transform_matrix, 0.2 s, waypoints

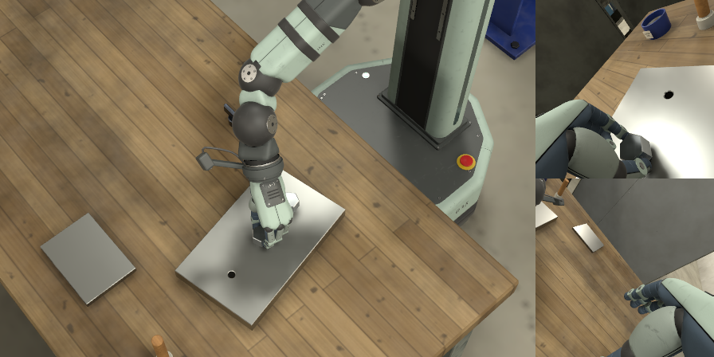R 456 -93 302, 0 0 -100, 100 0 0, 81, tips 13 -10 103, 18 89 104, 3 90 105, -11 90 102. L 652 275 41, 16 -3 -99, -24 -97 -1, 13, tips 14 -20 104, 13 -54 105, 6 -37 59, -9 -34 52. Camera 1050 820 1353, -31 -41 -86, -76 65 -3
right matrix: 0.000 1.000 -0.002 0.456 1.000 0.000 0.000 -0.093 0.000 -0.002 -1.000 0.302; gripper: 0.081; thumb: 0.013 -0.010 0.103; index: 0.018 0.089 0.104; middle: 0.003 0.090 0.105; ring: -0.011 0.090 0.102
left matrix: 0.957 -0.241 0.161 0.652 -0.239 -0.970 -0.032 0.275 0.164 -0.008 -0.986 0.041; gripper: 0.013; thumb: 0.014 -0.020 0.104; index: 0.013 -0.054 0.105; middle: 0.006 -0.037 0.059; ring: -0.009 -0.034 0.052

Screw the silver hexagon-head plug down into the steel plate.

right matrix: 0.001 1.000 -0.001 0.456 1.000 -0.001 -0.001 -0.092 -0.001 -0.001 -1.000 0.303
left matrix: 0.777 -0.620 0.105 0.652 -0.616 -0.784 -0.073 0.276 0.127 -0.008 -0.992 0.041; gripper: 0.000; thumb: 0.016 -0.049 0.093; index: 0.018 -0.030 0.094; middle: 0.006 -0.037 0.056; ring: -0.009 -0.034 0.051
